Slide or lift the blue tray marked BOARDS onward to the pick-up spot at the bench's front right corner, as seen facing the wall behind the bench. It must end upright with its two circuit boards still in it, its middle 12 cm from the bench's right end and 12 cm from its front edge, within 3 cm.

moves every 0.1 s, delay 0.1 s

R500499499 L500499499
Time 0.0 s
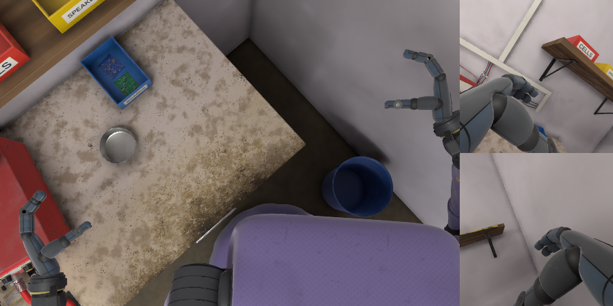C582 R585680316412525539528460587083t517489604i526592607m507592607e643734235 L419678252553518583582517445083t517511604i526408607m507408607e457731176

R500497499
R501494498e508491500 L501500499e503498501
R501490498e513484498 Le506496501
R501487498e512480498 Le508494501
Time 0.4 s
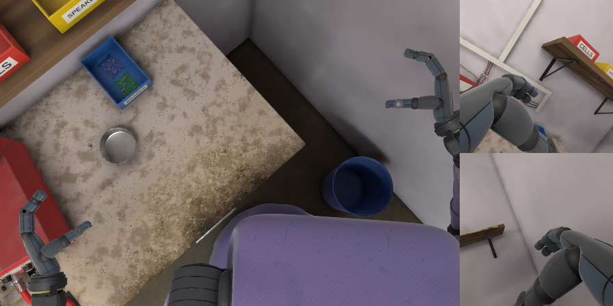C582 R585678316412525539528461588083t517489604i526592607m507592607e644733235 L420678252553518583582517445083t517511604i526408607m507408607e457731176

R500484498e510478498 L500500499e509493501
R500482499e509475497 Le510491502
R500480499e508473497 Le512489502
R500480499e507473497 Le512488502
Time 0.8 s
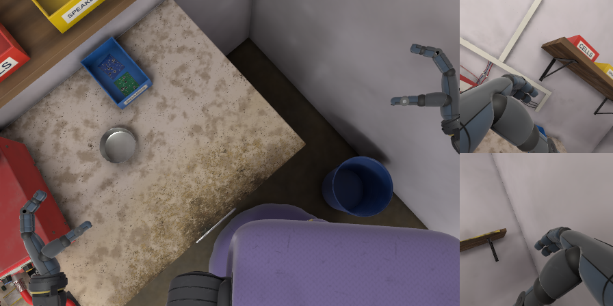C582 R585671316411525539528460587083t517489604i526592607m507592607e649723234 L419678252553517583582517445083t517511604i526408607m507408607e461728176

R500479499e506473497 Le513488502
R501480499e505474497 Le512487502
R501481499e505476497 Le511487502
R500484500e504478498 Le509489502
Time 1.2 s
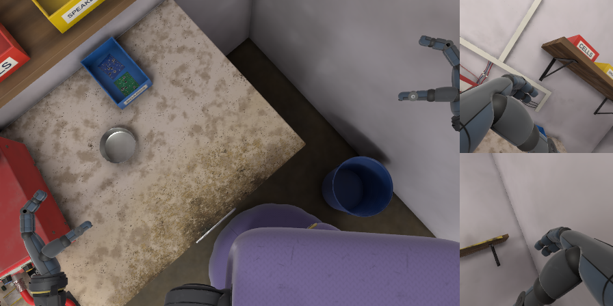C582 R585663316411525539528460588083t517489604i526592607m507592607e651711233 L419678252552518583582517445083t517511604i526408607m507408607e467723177

R500486500e504481499 L501499499e507490501
R500489499e504486499 Le505493501
R501492499e504490500 L500498499
Re503494500 L500498499
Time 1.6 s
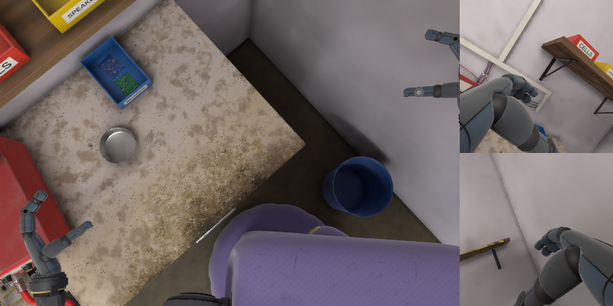C582 R585658316411525539528461588083t517489604i526592607m507592607e653703232 L420678252552518583582517445083t517511604i526408607m507408607e471719177

R500498500
hold
hold
hold
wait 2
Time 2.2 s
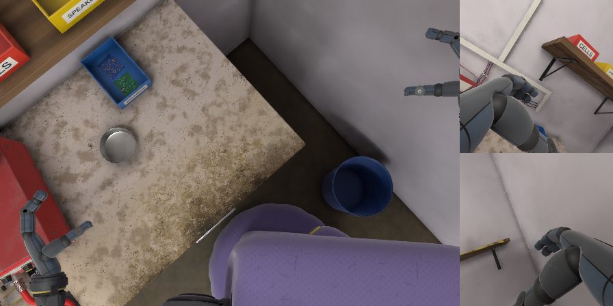C582 R585658316411525539528461588083t517489604i526592607m507592607e654702232 L419678252552518583582517445083t517511604i526408607m507408607e471718177

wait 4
L501503505499501500500t500489501i500512500m500512500
L503507513498501501500
L504512522496502502500t500487501i500511500m500511500
L504515528493502504500t500488500i500511500m500511500
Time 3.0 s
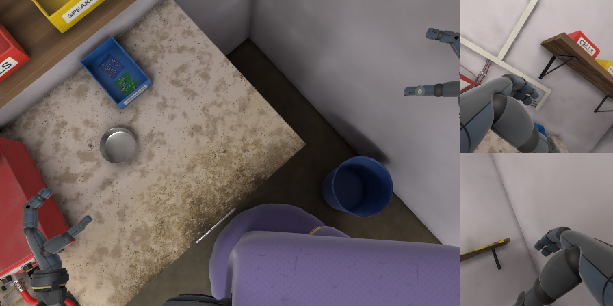C582 R585658316411525539528461588083t517489604i526592607m507592607e654702232 L420679255553519583581517444071t517503606i526416607m507416607e471718178

L504519535491503505500t500489500i500512500m500512500
L505522541490503505500i500505500m500503500
L506524543489504505500t500496500i500503500m500503500
L507525544489504505500t500493499i500506499m500503499e484502523
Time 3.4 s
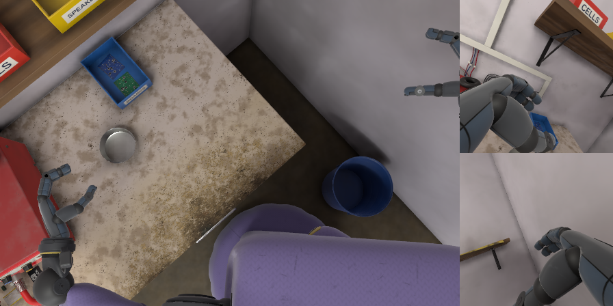C582 R585658316411525539528461588083t517489604i526592607m507592607e654702232 L422688270555532577578515439047t517491606i526428607m507428607e466719183

L507525544489503505500t501482497i500515497m500508498e485502527
L507524545489503506500t500495500i500504500m500502500e484501528
L507524545489504506500t500504501i500499501e482499529
L507525545489504506500i500496501m500496501e483497531
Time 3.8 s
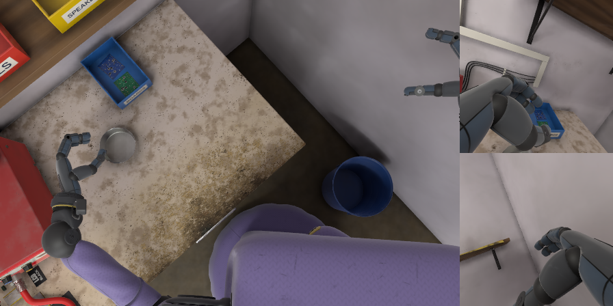C582 R585658316411525539528461588083t517489604i526592607m507592607e654702232 L425700289556549568573510432028t517479604i526435605m507435605e459720194

L507525544489504506500e485496534
L507524544489504506500t500503500
L506523542489503505500
L506521538491503505500
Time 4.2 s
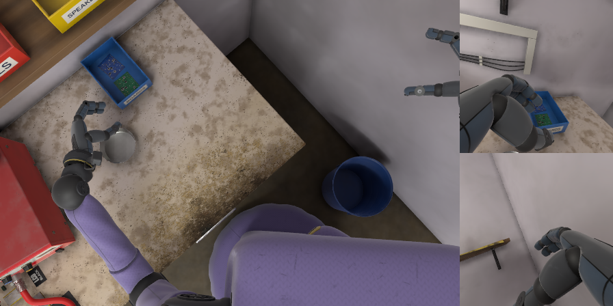C582 R585658316411525539528461588083t517489604i526592607m507592607e654702232 L428712309555563555568505427041t517488606i526431607m507431607e452718208

L506518533493502504500
L505514527495501503500
L504511521
L502508515
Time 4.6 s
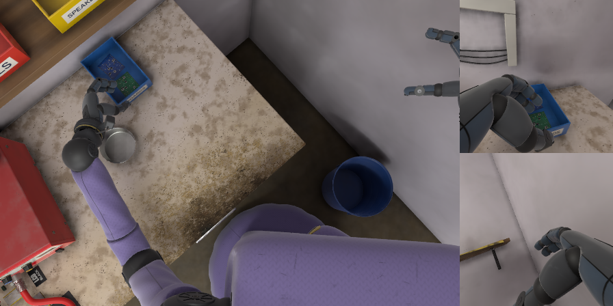C582 R585658316411525539528461588083t517489604i526592607m507592607e654702232 L430720323552572545565500424042t517488606i526431606m507431606e450715220

L502503507500500500500
L501500501
hold
L500498499
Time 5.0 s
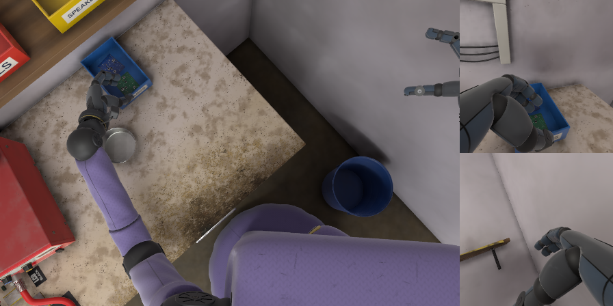C582 R585658316411525539528461588083t517489604i526592607m507592607e654702232 L431723328552573545565500424042t517488606i526431606m507431606e450715224

hold
hold
hold
L500496498
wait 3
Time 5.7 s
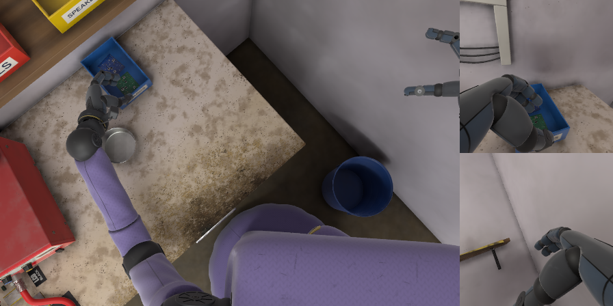C582 R585658316411525539528461588083t517489604i526592607m507592607e654702232 L431722327552573545565500424042t517488606i526431606m507431606e450715224

L502506501t500494500i500505500m500505500
L504514504500501500500
L506521505i500505500m500505500
L507524506t500496500i500505500m500505500
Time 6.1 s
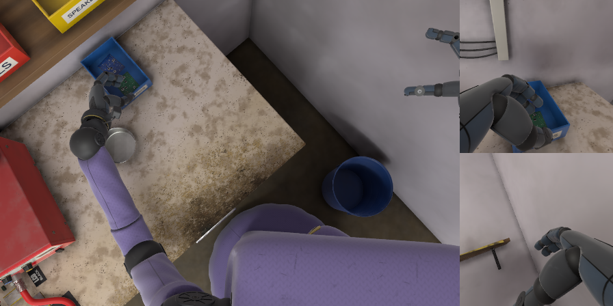C582 R585658316411525539528461588083t517489604i526592607m507592607e654702232 L432727329552573545565500424033t517484606i526435607m507435607e451715224

L507524505t500496500i500505500m500505500
L505521503501500500500t500496500i500505500m500505500
L504517501t500496500i500505500m500505500
L503513500t500496500i500505500m500505500
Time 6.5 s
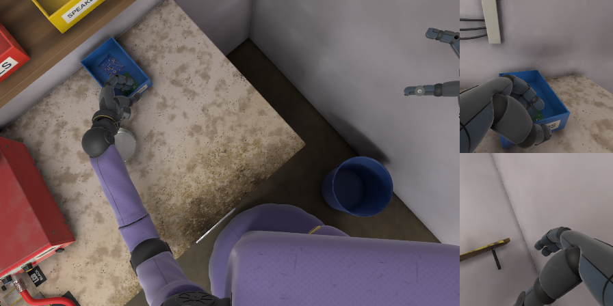C582 R585658316411525539528461588083t517489604i526592607m507592607e654702232 L434737331553572545565500424024t517480606i526441606m507441606e454716225

L501506500t500495500i500505500m500505500
Li500505500m500505500
Lt500495500i500505500m500505500
Lt500495500i500505500m500505500
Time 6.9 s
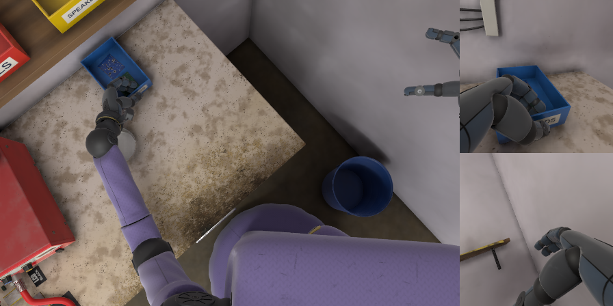C582 R585658316411525539528461588083t517489604i526592607m507592607e654702232 L434740331553572545565500424013t517475606i526447607m507447607e455717225

Lt500495500i500505500m500505500
Lt500494500i500505500m500505500
Lt500494500i500505500m500505500
Lt499494500i500504500m500504500
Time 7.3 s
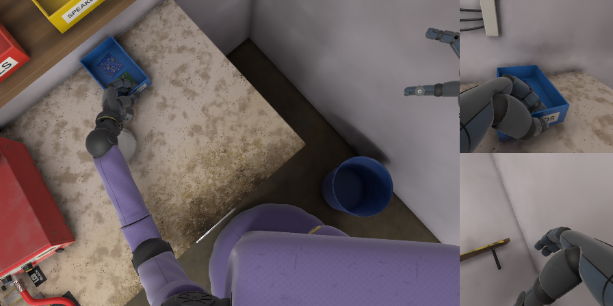C582 R585658316411525539528461588083t517489604i526592607m507592607e654702232 L434740331553572545565500424002t517470606i526453607m507453607e455717225

Lt500493498i500504498m500502499
Lt502482492i500510494m500505497
Lt503472485i500517489m500509494
Lt504471484i500519488m500510494
L502498499t504471485i500520488m500511494
L506498496
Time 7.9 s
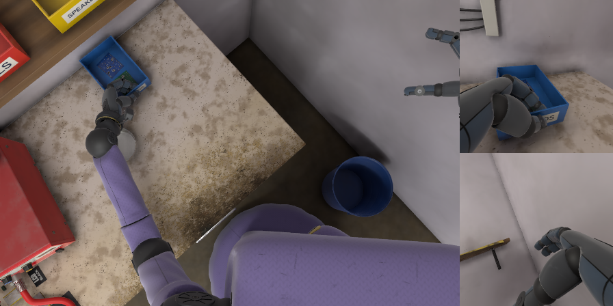C582 R585658316411525539528461588083t517489604i526592607m507592607e654702232 L434740331553572545565500424000t517467605i526454606m507454606e455717225

L512498493
L519497489
L525497486
L532498483
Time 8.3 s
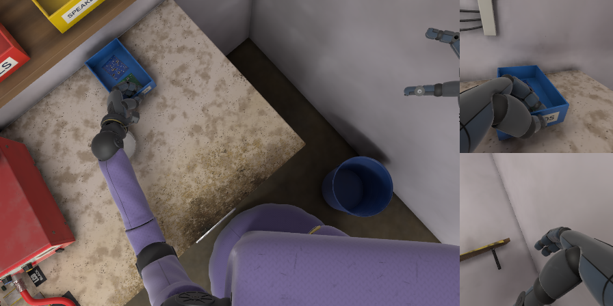C582 R585658316411525539528461588083t517489604i526592607m507592607e654702232 L439739329553572545565500424000t517467605i526454606m507454606e457719221

L537499480
L541498477e517507473
L543498476e505503469
L544499476500500500500e497500468
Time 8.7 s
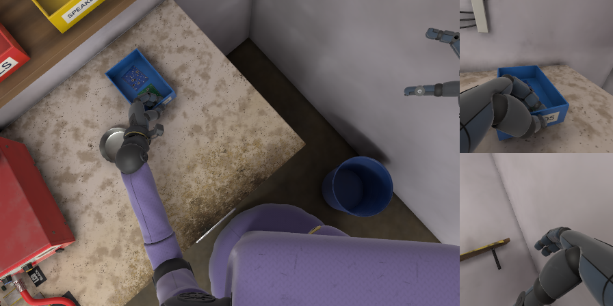C582 R585658316411525539528461588083t517489604i526592607m507592607e654702232 L454739321553572545565500424000t517467605i526454606m507454606e466722211

L543499477e496498471
L543498477500500500500e499498475
L544498476e505499477
L544499476e505498480
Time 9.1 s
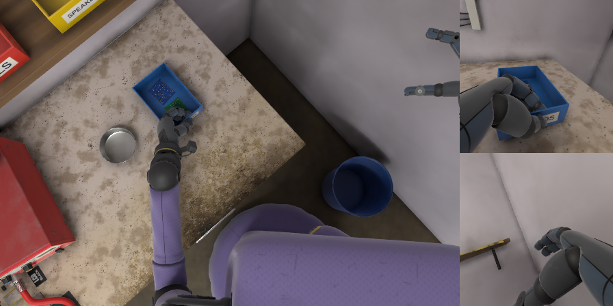C582 R585658316411525539528461588083t517489604i526592607m507592607e654702232 L473739311552572545565500424000t517467605i526454606m507454606e465722198

L545499476e502497482
L544499476e500497485
L543499476e501497488
L543499477500500501500e501498491
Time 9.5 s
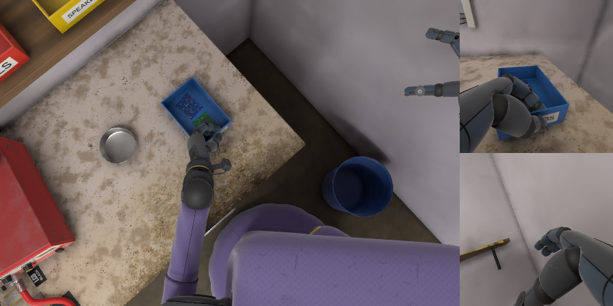C582 R585658316411525539528461588083t517489604i526592607m507592607e654702232 L492739300553572545565500424000t517467605i526454606m507454606e467721189

L542499478e500499495
L539499479e504500496
L533499481e507500496
L528499484e506500499
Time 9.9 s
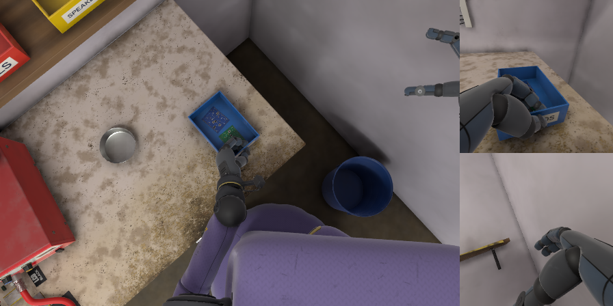C582 R585658316411525539528461588083t517489604i526592607m507592607e654702232 L510739291552572545565501424000t517467605i526454606m507454606e468720186

L523499488e502501502
L517499491e500501504
L511499493e499501503
L505500496e499501502
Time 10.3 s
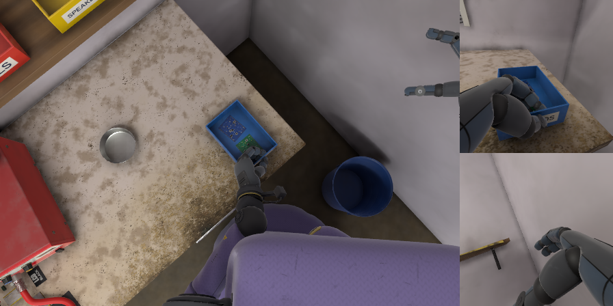C582 R585658316411525539528461588083t517489604i526592607m507592607e654702232 L520739285552572545565500424000t517467605i526454606m507454606e470721186

L502500498
hold
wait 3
L499500499
hold
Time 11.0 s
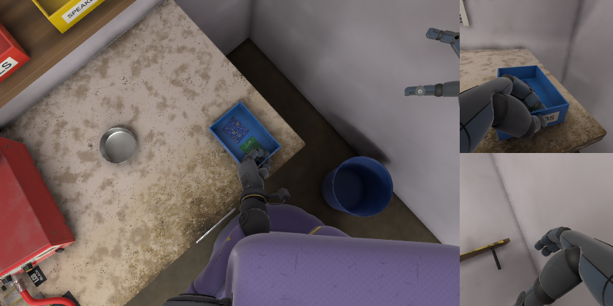C582 R585658316411525539528461588083t517489604i526592607m507592607e654702232 L521739284552572545565500424000t517467605i526454606m507454606e470721186

hold
hold
L500498499t502485494i500510495m500506498
L500496499t501500500i500499500m500499500
L500492500t500502500i500498500m500498500
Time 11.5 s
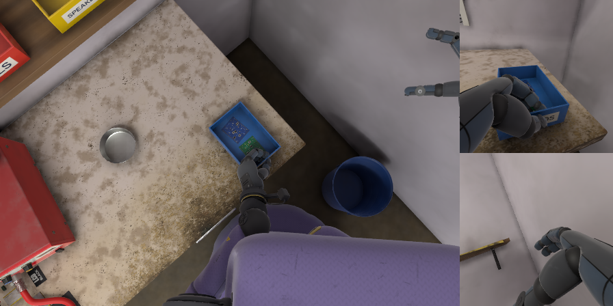C582 R585658316411525539528461588083t517489604i526592607m507592607e654702232 L521740284552572545565500424000t517467605i526454606m507454606e470721186

L499487500t500504500i500496500m500496500
L499479500t500510499i500490499m500491499
L499473501t500523499i500476499m500481500
L497467503t500525500i500474500m500477501e501503514
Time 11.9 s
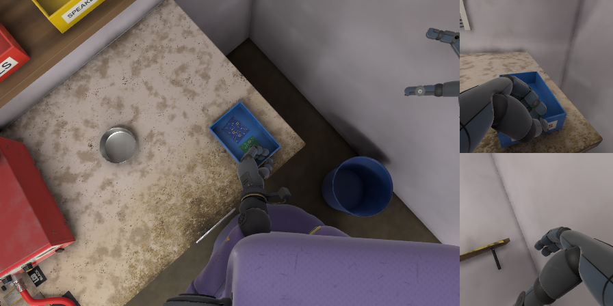C582 R585658316411525539528461588083t517489604i526592607m507592607e654702232 L521733285552572545565500424011t517474605i526447606m507447606e470721187

L496463504t500519500e496504523
L495464505t500509500i500490500m500490500e496504525
L494469505e496503527
L495475505e497502524
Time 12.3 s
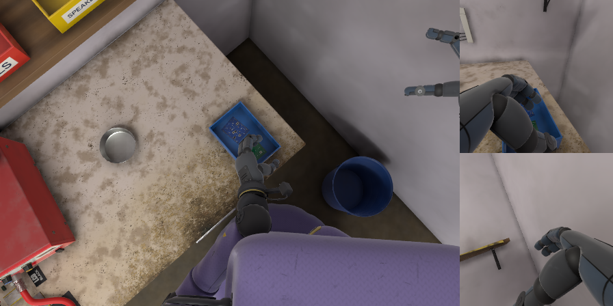C582 R585658316411525539528461588083t517489604i526592607m507592607e654702232 L519719287552572545565500424055t517495606i526425607m507425607e470722194

L497481505
L498489503
hold
hold
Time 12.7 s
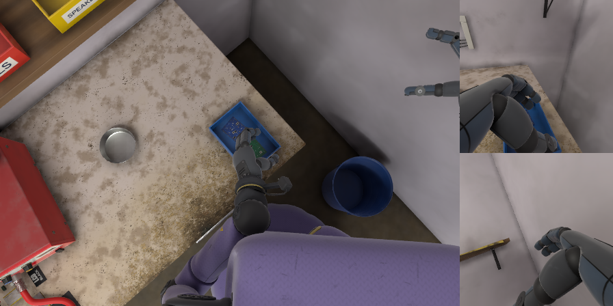C582 R585658316411525539528461588083t517489604i526592607m507592607e654702232 L518712289552572545565500424056t517496605i526424607m507424607e469723202

hold
hold
hold
hold
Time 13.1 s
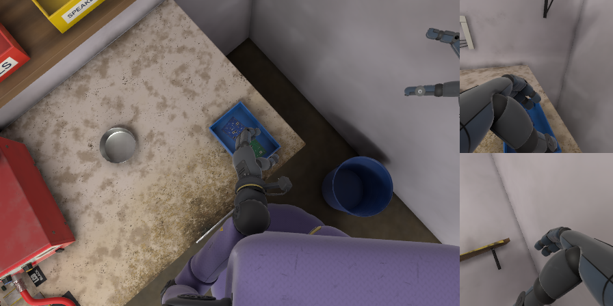C582 R585658316411525539528461588083t517489604i526592607m507592607e654702232 L518712289552572545565500424056t517496605i526424607m507424607e470723202

hold
hold
hold
hold
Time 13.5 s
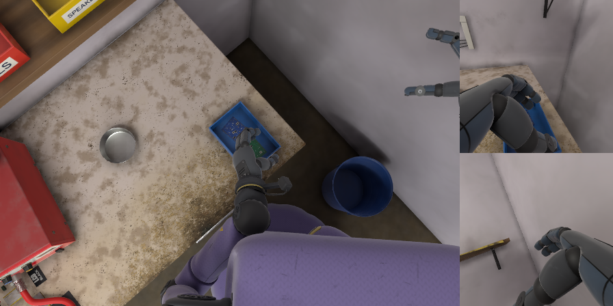C582 R585658316411525539528461588083t517489604i526592607m507592607e654702232 L518712289552572545565500424056t517496605i526424607m507424607e470723202

done
